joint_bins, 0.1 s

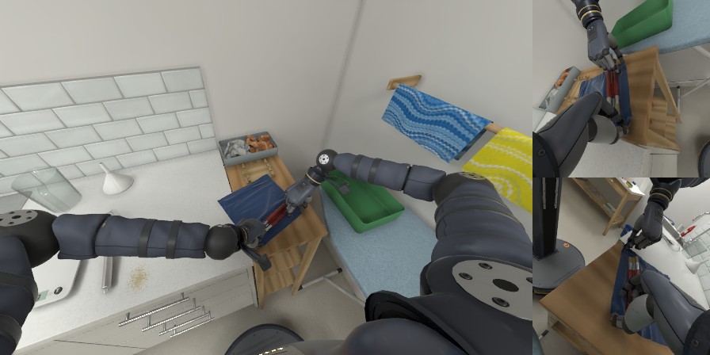R joints 55 61 -74 92 111 -66 -82, 454 -268 925, 0 0 -100, -16 99 0, 21, tips 15 21 124, 15 72 125, 6 44 74, -10 41 66, -22 39 60. L joints 79 14 -113 113 32 -54 72, 387 -89 930, 0 -1 -100, -63 77 -1, 0, tips 14 -40 125, 17 -51 126, 6 -45 63, -10 -43 56, -22 -41 51. Torso joints 798. Base. Head -20 46. Camera 126 -28 1511, 66 -24 -72, -34 -94 0

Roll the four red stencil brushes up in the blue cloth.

127 128 128 127 128 128 127 49 128 131 128 128 126 128 128 128 128 128 128 128 128 128 128 128 128 128 128 128 128 128 0 128 128 128 128 128 128 128 128 128 128 128 128 128 128 128 128 128 128 128 128 128
